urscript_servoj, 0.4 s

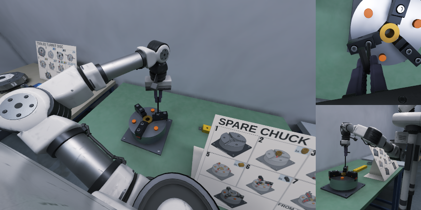R joints -86 112 74 113 64 95 -56, 619 169 266, 0 0 -100, -42 91 0, 8. Torso joints 668. Base. Camera 247 29 614, 67 25 -70, 35 -94 0
servoj([-1.4973, 1.9488, 1.2929, 1.9681, 1.1111, 1.6649, -0.9777])
rq_move(237)
set_torso([0.668])
set_base([0.000, 0.000, 0.0000])

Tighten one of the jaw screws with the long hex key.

servoj([-1.4956, 1.9565, 1.3039, 1.9710, 1.1086, 1.6477, -1.7603])
rq_move(255)
set_torso([0.669])
set_base([0.000, 0.000, -0.0001])
